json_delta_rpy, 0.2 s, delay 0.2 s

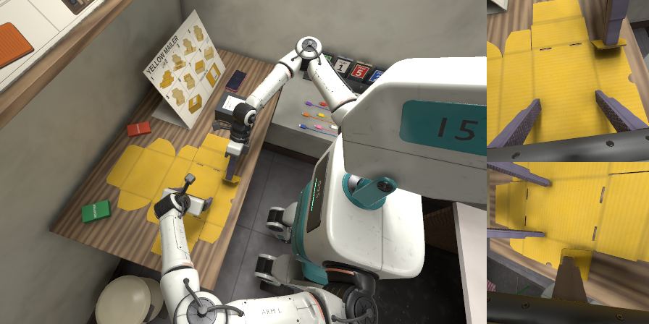R 402 -87 47, 1 49 -87, -2 -87 -49, 0. L 502 18 19, -1 -47 -88, -100 2 0, 108. Base. Camera 318 277 874, 5 -47 -88, -96 -28 9

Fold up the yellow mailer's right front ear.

{"right": {"position": {"x": 0.2, "y": -0.3, "z": -5.6}}, "left": {"grip": 0.84}}
